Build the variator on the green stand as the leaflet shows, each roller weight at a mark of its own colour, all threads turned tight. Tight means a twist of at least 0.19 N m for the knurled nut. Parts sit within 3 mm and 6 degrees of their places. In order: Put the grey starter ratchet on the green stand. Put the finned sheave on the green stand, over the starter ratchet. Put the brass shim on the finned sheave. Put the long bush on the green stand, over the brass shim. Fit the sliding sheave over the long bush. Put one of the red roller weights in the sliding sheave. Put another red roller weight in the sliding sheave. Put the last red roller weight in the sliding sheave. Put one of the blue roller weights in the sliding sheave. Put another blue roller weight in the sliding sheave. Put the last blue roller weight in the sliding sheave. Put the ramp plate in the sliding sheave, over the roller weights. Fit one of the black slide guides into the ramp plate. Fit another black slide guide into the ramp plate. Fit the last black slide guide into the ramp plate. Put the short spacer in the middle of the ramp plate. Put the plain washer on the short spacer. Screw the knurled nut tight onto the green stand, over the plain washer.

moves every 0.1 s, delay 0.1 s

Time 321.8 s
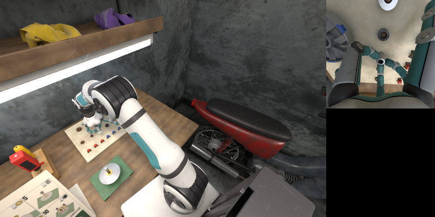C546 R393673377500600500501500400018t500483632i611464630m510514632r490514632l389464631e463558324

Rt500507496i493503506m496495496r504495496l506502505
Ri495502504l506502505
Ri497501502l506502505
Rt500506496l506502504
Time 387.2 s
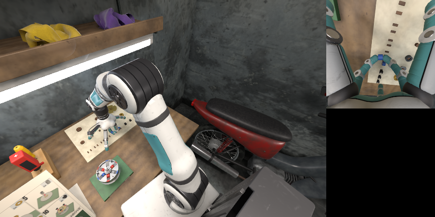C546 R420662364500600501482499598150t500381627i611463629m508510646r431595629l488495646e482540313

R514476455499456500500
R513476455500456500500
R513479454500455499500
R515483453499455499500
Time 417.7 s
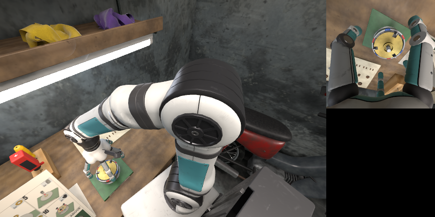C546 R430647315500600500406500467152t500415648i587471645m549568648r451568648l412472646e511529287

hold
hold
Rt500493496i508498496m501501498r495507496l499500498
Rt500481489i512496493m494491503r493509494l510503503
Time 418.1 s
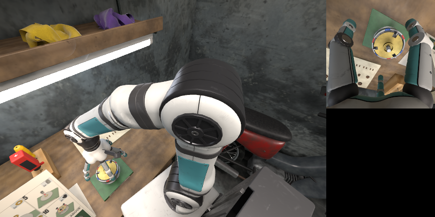C546 R430647315500600500406500467158t500410646i586472646m553573647r447573647l414472647e511529287

Rt500481488i512496493m492489504r492510493l513504504
Rt500482487i512496493m492489504r493510493l513504504
Rt500487489i512496492m492489503r493510492l513504503
Ri511496492m492489503r493509493l513504503
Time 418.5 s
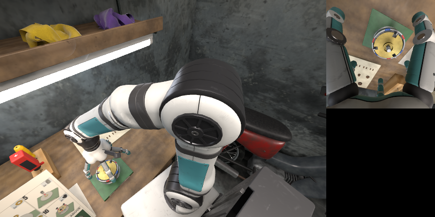C546 R430647315500600500406500467158t500390634i598468639m546563650r440583640l425476650e511529287

Ri509497493m492489502r494508493l513504502
Ri506498495m492489502r495506494l513504502
Rm492489501l513504501
Rm492489500l513504500
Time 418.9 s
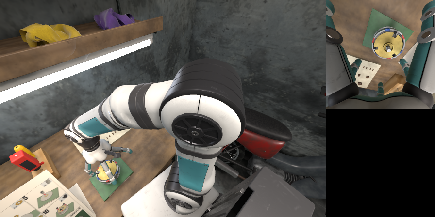C546 R430647315500600500406500467158t500382627i610464631m537551653r432593632l439480652e511529287

Ri501500499m492489500l513504500
Rm492489499l513504499
R501498502500501500500m492489498l513504498
R501495515500509500500m492489498l513504498
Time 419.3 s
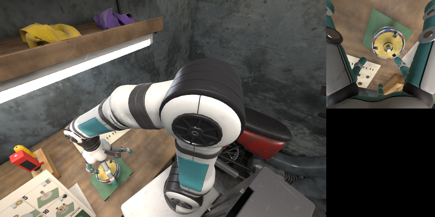C546 R430647315500600500406500467158t500382627i612464630m528539653r431595630l454485653e511529287

R501492530500519500500m492489497l513504497
R502497543500531500500m492489497l512504498
R502504553500540500500m492490496l511504497
R501508557500543500500m493491497l510503498
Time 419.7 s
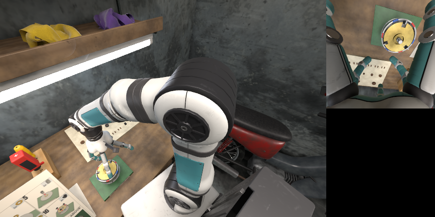C546 R430645327500600500400500495158t500382627i612464629m519526650r431595630l469490650e508529289

R501509557501543500500l509503498
R502512557501543500500l506502498
R503515556501543500500
R503518554501543500500
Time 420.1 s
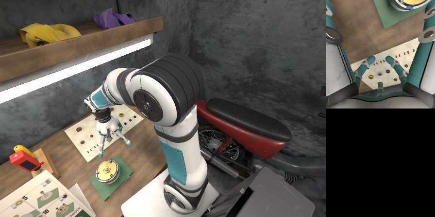C546 R431649352500600499419501558155t500382627i612464629m512517647r431595630l480493647e498532300

R502519554501544500500
R502517554501544500500
R503516553501541500500
R503516542502532500500
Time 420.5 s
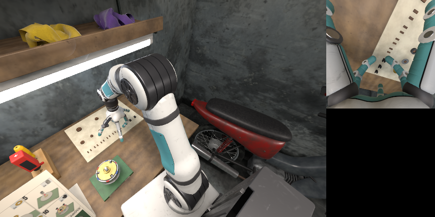C546 R431658376500600499473501596154t500382627i612464629m512517647r431595630l481494646e489538315

R502516529502521500500
R501509514501510500500
R500502504501503501500
hold
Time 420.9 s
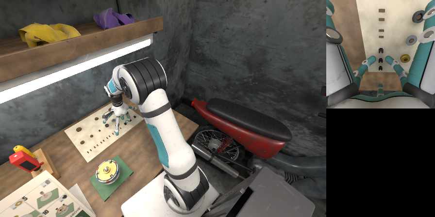C546 R432664390501600499508501600154t500382627i612464629m512517647r431595630l481494646e485544324

hold
hold
hold
hold
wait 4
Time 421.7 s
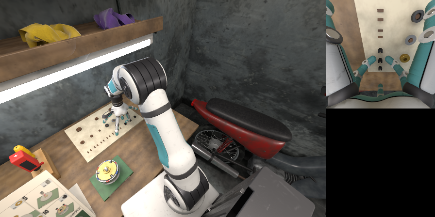C546 R432664390500600500508500600154t500382627i612464629m512517647r431595630l481494646e485544324

R502499499
hold
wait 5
R501509500
R501518500
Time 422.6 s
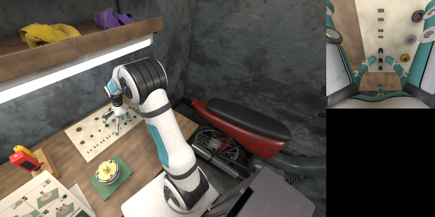C546 R432664390500600500508500600154t500382627i612464629m512517647r431595630l481494646e485544324

R501519500
R501515499500500500500
R501507499
hold
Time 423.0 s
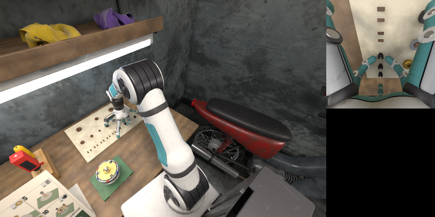C546 R432672390500600500508500600154t500382627i612464629m512517647r431595630l481494646e482547327

hold
hold
Rm498497500l503501500
hold
hold
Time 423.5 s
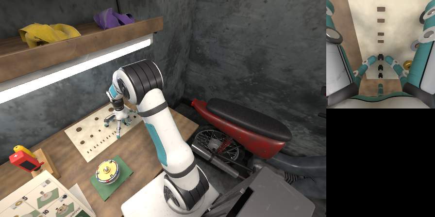C546 R432672390500600500508500600154t500382627i612464629m511516647r431595630l482494647e482547327

Rm498497500l503501500
Rl503501500
Rm498497500
Rl503501500
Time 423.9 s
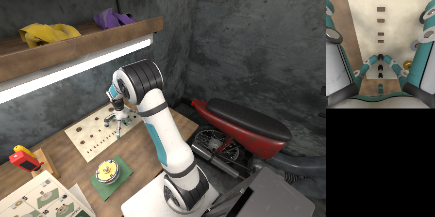C546 R432672390500600500508500600151t500382627i612464629m509513647r431595630l485495647e482547327

Rm498497499
Rm498497499
R501500500l503502500
hold
hold
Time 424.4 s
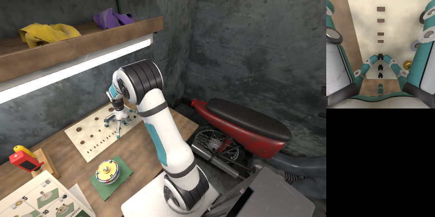C546 R432672390500600500508500600150t500382627i612464629m509511648r431595630l486495648e482547327

R501492499m497498499
R501484497500498500500
R500480485500488500500
R499479473500476500500
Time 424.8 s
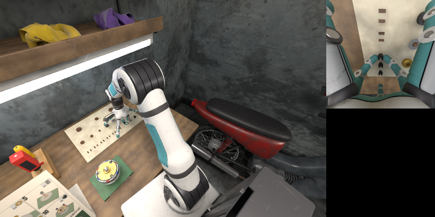C546 R432668389500600500504500600150t500382627i612464629m509512648r431595630l486495649e483546325

R498480462500467500500
R497481457500461500500
R497480456499459500500
R498479457499459500500
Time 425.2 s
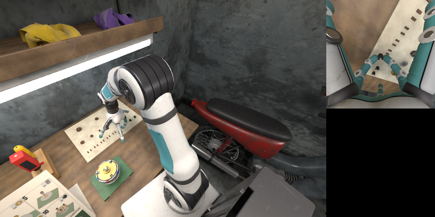C546 R430660372500600501453499588150t500382627i612464629m509511648r431595630l486495649e488538314

R498479457500458500500
R497478457500458500500
R497480456499459499500
R497484455499459499500
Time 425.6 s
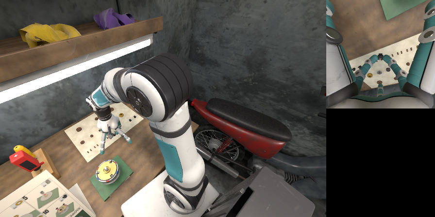C546 R428650353500600501409499542150t500382627i612464629m509511648r431595630l486495649e495532301

R497490454499458500500
R496494453499458500500
R496497452499459500500
R496498452499459500500
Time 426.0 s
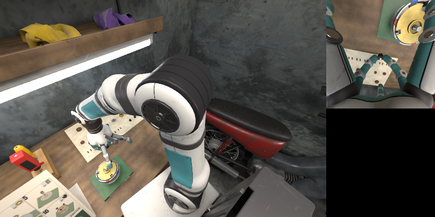C546 R426647332500600501402500478150t500382627i612464629m509511648r431595630l486495649e502530292

R496498453499459500500
R495500455499460500500
R497505463499469500500
R498508474499480500500
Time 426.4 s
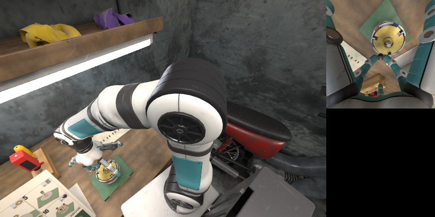C546 R424647311500600501433501426150t500382627i612464629m509511648r431595630l486495649e506529288

R499506487499491500500
R500502496
hold
hold
R501499501500500501500
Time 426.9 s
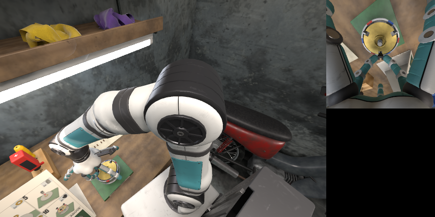C546 R423649306500600500442500418150t500382627i612464629m509511648r431595630l486495649e505529287

hold
hold
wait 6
R501502500500499500500
R501505500
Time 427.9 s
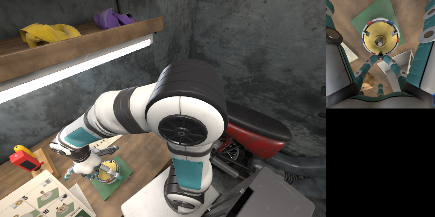C546 R423649306500600500442500418150t500382627i612464629m509511648r431595630l486495649e506529287

R501505500
R500504500
R500503499
R501503500
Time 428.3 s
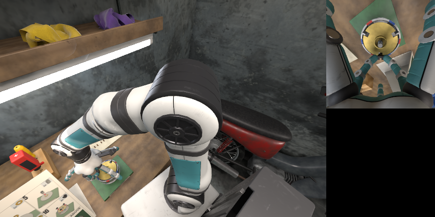C546 R423651306500600500443500418150t500382627i612464629m509511648r431595630l486495649e504529288

R501503500
R501502500
R501501500
hold
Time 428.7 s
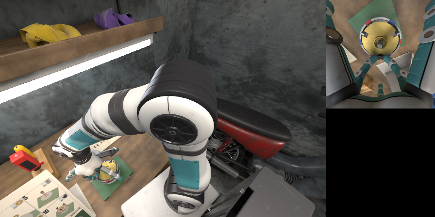C546 R423653306500600500443500418150t500382627i612464629m509511648r431595630l486495649e503529288

hold
Rm502502500l497499500
hold
Rm502502500
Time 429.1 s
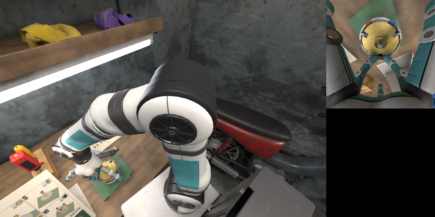C546 R423653306500600500443500418151t500382627i612464629m509512648r431595630l485495648e503529288

Rm502503500l498499500
Rl498499500
Rm501503500
Rm501502500l498500500
Rl498500500
Rl497500500
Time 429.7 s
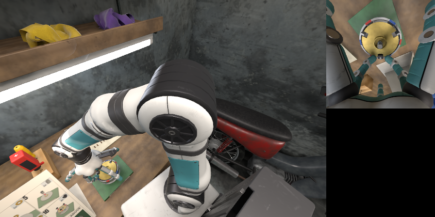C546 R423653306500600500443500418154t500382627i612464629m512516648r431595630l481494648e503529288

Rm501501499
Rl499500499
Rm500500499
R501498501l501500499
R502490504l501500499
R503482511500499500500
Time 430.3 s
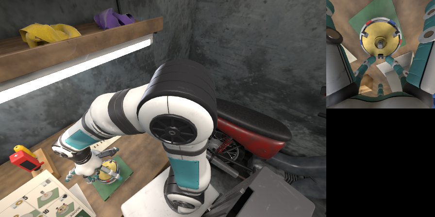C546 R423652306500600500443500418155t500382627i612464629m512517647r431595630l480494647e503529288

R505484528500496500500
R507492545500493500500
R509499554500492500500
R510503556500491500500
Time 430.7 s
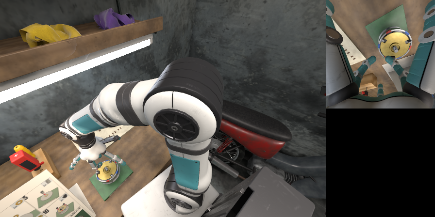C546 R425647321500600500450499414155t500382627i612464629m512517647r431595630l481494647e505529289

R511505557501491500500
R511508557501491499500
R512511556501491499500
R512512555501491500500
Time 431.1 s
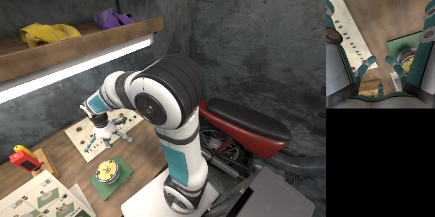C546 R429650346500600499462499407155t500382627i612464629m512517647r431595630l481494647e500531296

R512513555501491500500
R512514555501491500500
R512513555501491500500
R512512555501491500500
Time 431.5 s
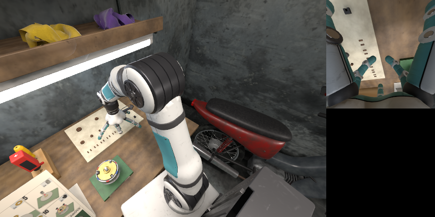C546 R434656370500600499475499403155t500382627i612464629m512517647r431595630l481494647e493535308

R512510556502491500500
R512509554502492501500
R510511543501494501500
R507512530501496500500
